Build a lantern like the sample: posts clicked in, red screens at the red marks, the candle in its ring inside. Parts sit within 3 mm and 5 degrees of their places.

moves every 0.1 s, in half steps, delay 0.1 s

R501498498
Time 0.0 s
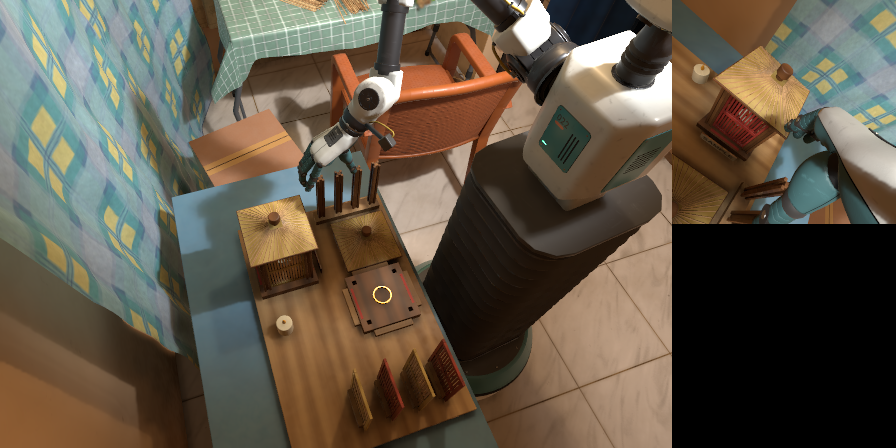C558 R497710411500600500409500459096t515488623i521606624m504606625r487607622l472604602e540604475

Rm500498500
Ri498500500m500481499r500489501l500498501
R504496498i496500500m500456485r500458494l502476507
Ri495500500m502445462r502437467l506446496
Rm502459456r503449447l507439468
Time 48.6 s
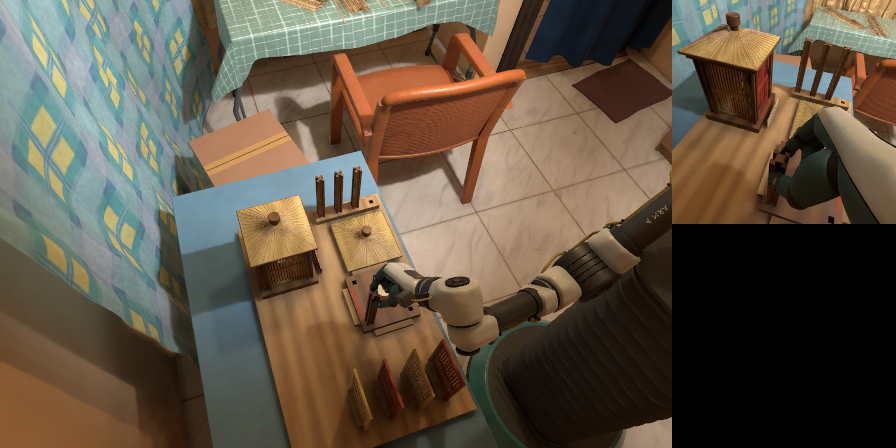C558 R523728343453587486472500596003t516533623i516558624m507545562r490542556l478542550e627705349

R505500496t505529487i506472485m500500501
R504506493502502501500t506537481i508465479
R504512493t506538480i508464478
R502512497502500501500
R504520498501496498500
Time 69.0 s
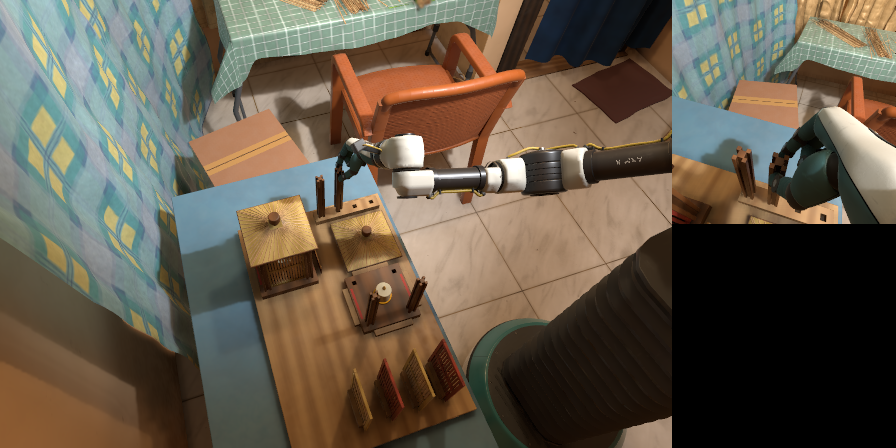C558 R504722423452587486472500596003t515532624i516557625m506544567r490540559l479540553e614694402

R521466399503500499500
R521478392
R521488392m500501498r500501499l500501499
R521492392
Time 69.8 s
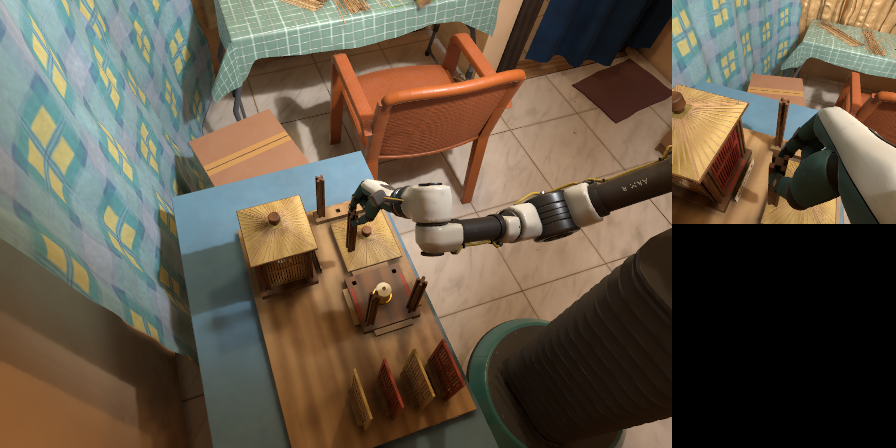C558 R511714383452587487472499596004t515532624i516557625m507545562r490542556l478541551e616702377

R515536433
R509536465
R504526491
hold
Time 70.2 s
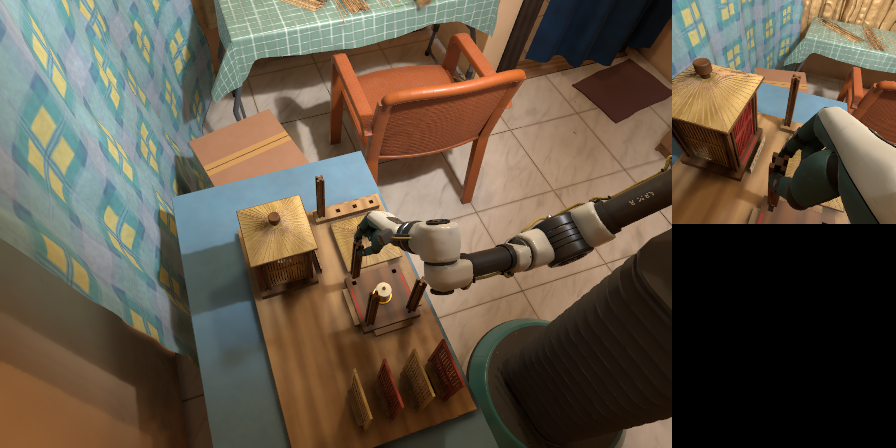C558 R514720369452587488472498596004t515532624i516557625m507545562r490542556l478541551e620704366

hold
hold
hold
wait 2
R504496501
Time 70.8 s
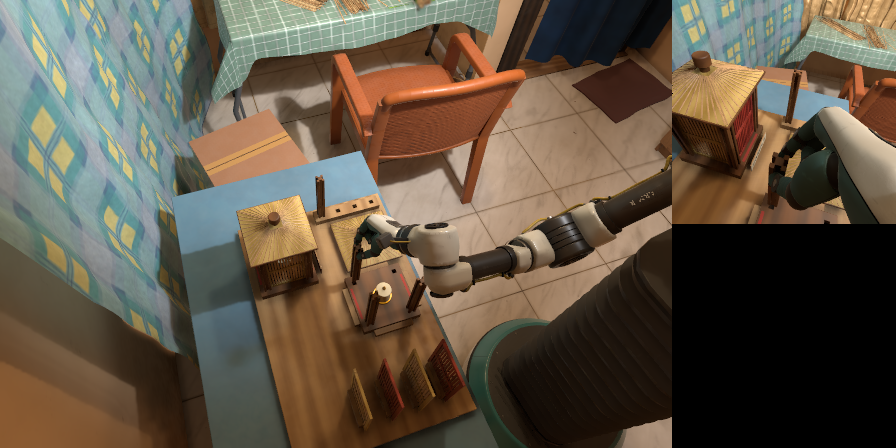C558 R514722369452587488472498596004t515532624i516557625m507545562r490542556l478541551e620705366

hold
hold
hold
R502500494
R502504489
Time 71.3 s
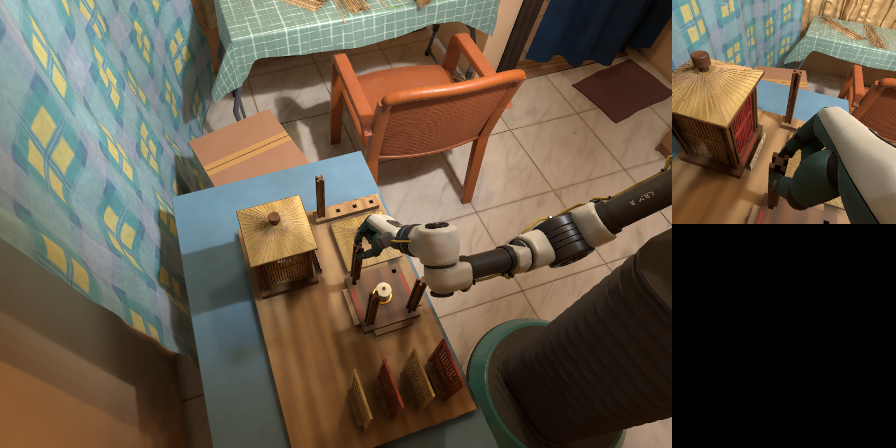C558 R514723369452587488472498596004t515532624i516557625m507545562r490542556l478541551e620705366

R502508489
R502510494
R502510497
R503508499
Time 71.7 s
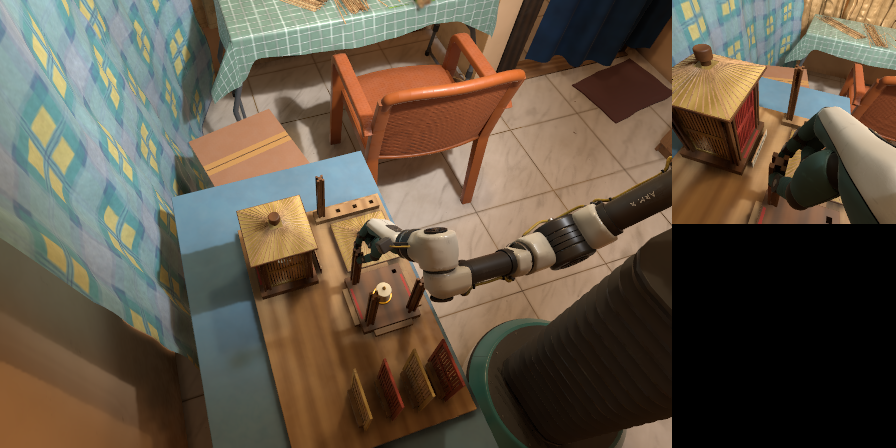C558 R514725368452587488472498596004t515532624i516557625m507545562r490542556l478541551e621705365

R503504499
hold
hold
hold
R502500504496500499500
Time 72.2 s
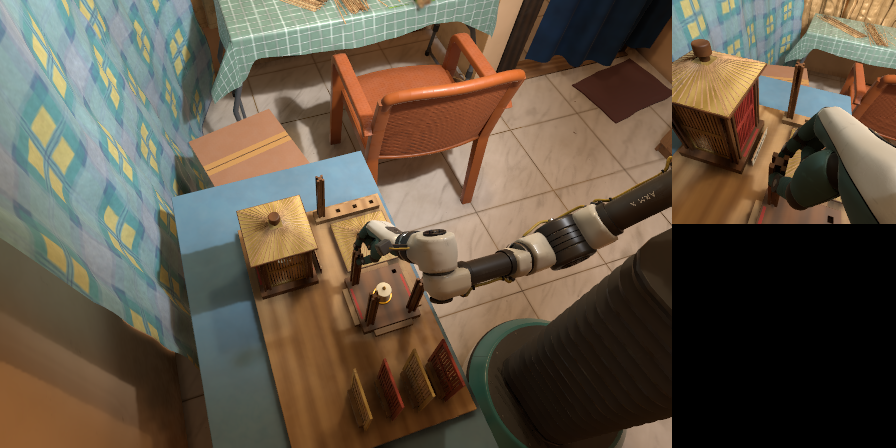C558 R514726368452587488472498596004t515532624i516557625m507545562r490542556l478541551e621705366

R502504508494498498500
R502514508496494499500
R502520504497490501500
R504528501500490500500
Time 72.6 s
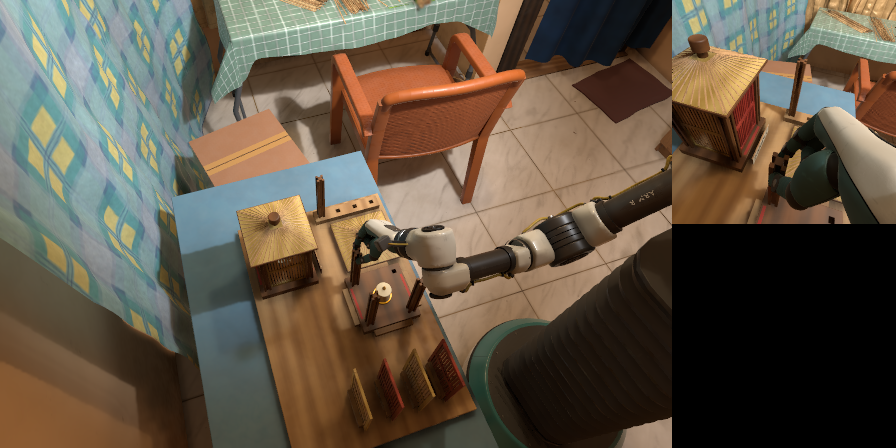C558 R514728369452586483469501595004t516532624i516557625m507545562r490542556l478541551e622706368

R506536499501492498500
R504536498
hold
R501530498499500494500
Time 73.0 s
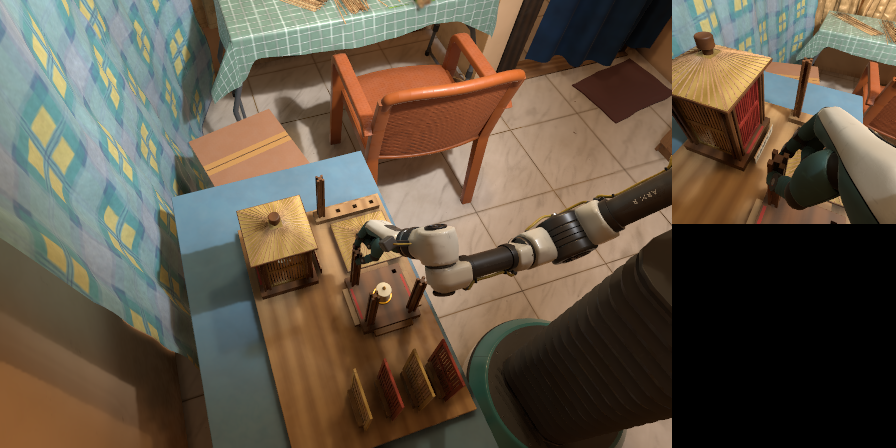C558 R514729370451585482465500594003t518532624i516556624m507545562r490542556l478541551e623707370

hold
R502528497
R502522497501502496500
R502512497501506496500
R501502496501510496500
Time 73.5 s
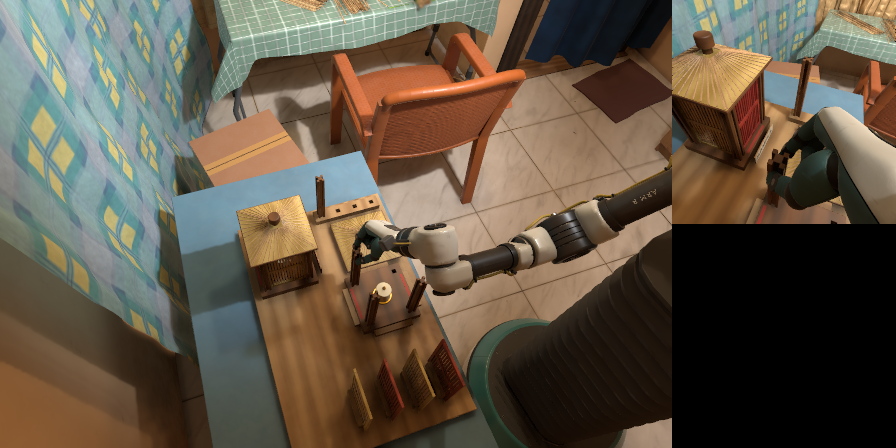C558 R514729370452586482466501594003t518532624i516556624m507545562r490542556l478541551e622707369

R501492496501512496500
R502488497499510497500
R502488497
hold
